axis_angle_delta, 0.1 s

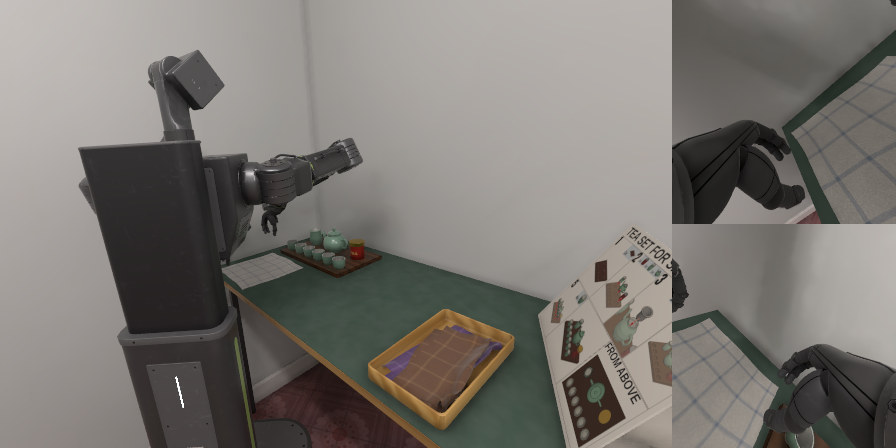R 507 -86 130, 1 1 -100, 73 68 2, 40, tips 12 13 104, 20 66 105, 5 66 105, -9 34 55, -18 33 50. L 369 68 70, 1 1 -100, -73 -68 -1, 40, tips 12 -13 104, 20 -66 105, 5 -66 106, -8 -34 55, -18 -33 50. Base. Camera -707 -350 483, 96 0 -27, -2 -100 -6

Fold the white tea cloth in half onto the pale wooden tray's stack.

right position: -0.1 -2.3 -2.6; rotation: 0.02 0.02 -1.00 3.5; gripper: 4.0; thumb: 0.0 0.0 0.0; middle: 0.0 0.0 0.0; little: 0.0 0.0 0.0
left position: 0.6 -1.7 -0.6; rotation: 0.02 0.02 -1.00 3.5; gripper: 4.0; thumb: 0.0 0.1 0.0; ring: 0.0 0.0 -0.1; little: 0.0 0.0 -0.1
base: 0.0 0.0 0.0
